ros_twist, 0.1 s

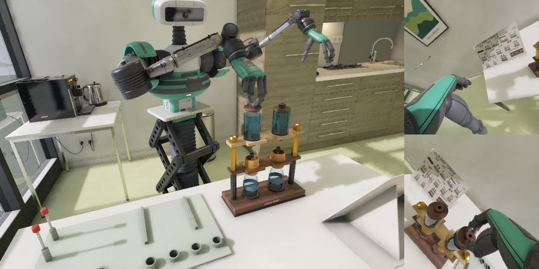R 495 -47 1126, -1 0 -100, 100 -9 -1, 15, tips 14 31 124, 24 62 125, 6 61 125, -10 43 56, -22 42 51. L 410 489 1205, 0 0 -100, -100 1 0, 96, tips 15 12 123, 21 -106 124, 4 -106 125, -13 -107 122, -28 -104 102. Base. Camera 952 -597 1309, -74 55 -38, 62 79 -5

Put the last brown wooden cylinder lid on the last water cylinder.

right_twist: {linear: {x: 0.003, y: 0.004, z: -0.016}, angular: {x: 0.00, y: 0.00, z: 0.00}}
right_gripper: {position: 0.000}
right_thumb: {thumb_x: 0.014, thumb_y: -0.006, thumb_z: 0.008}
right_index: {index_x: -0.013, index_y: -0.013, index_z: 0.001}
right_middle: {middle_x: 0.000, middle_y: 0.000, middle_z: 0.000}
right_ring: {ring_x: 0.000, ring_y: 0.000, ring_z: 0.000}
right_little: {little_x: 0.000, little_y: 0.000, little_z: 0.000}
left_twist: {linear: {x: 0.000, y: 0.000, z: 0.000}, angular: {x: 0.00, y: 0.00, z: 0.00}}
left_gripper: {position: 0.096}
left_thumb: {thumb_x: 0.000, thumb_y: 0.000, thumb_z: 0.000}
left_index: {index_x: 0.000, index_y: 0.000, index_z: 0.000}
left_middle: {middle_x: 0.000, middle_y: 0.000, middle_z: 0.000}
left_ring: {ring_x: 0.000, ring_y: 0.000, ring_z: 0.000}
left_little: {little_x: 0.000, little_y: 0.000, little_z: 0.000}
cmd_vel: {linear: {x: 0.000, y: 0.000}, angular: {z: 0.00}}
